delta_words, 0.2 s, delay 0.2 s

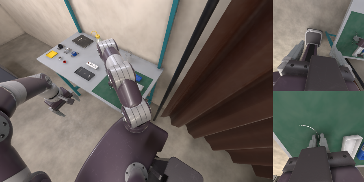R -176 822 514, 0 100 0, 50 0 87, 15. L -363 565 232, 0 100 0, 53 0 85, 94. Camera 835, 0 86 50, 100 0 0

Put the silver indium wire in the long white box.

R right 0 tipaway 0 close 6 L right 0 tipaway 0
